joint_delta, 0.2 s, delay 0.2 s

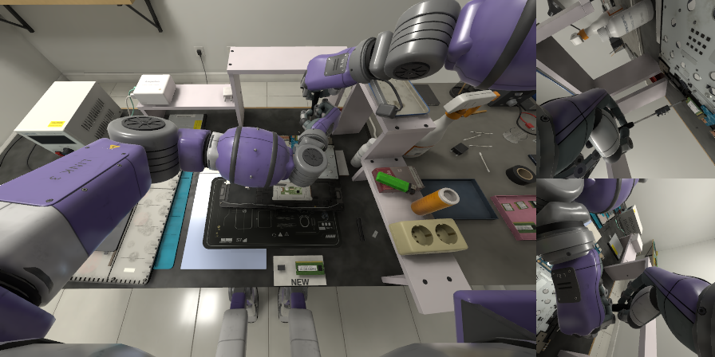R joints 143 52 -126 117 59 -25 -4, 556 -124 200, 57 -12 -81, 20 98 -1, 4, tips 15 37 123, 24 58 125, 7 54 124, -10 43 56. L joints 92 7 -101 95 -28 -74 18, 567 -121 145, 94 30 -15, -31 95 -6, 0, tips 18 -38 105, 19 -55 107, 7 -43 68, -10 -40 60. Torso joints 382. Base. Head 0 63. Camera 164 0 501, 46 0 -89, 0 -100 0

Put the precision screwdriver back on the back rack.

R493499500497493500504496t509524489i496484493m500495498r500499500 L497497500492498504503500t504475482i506525478m500500496r500498496 E500499
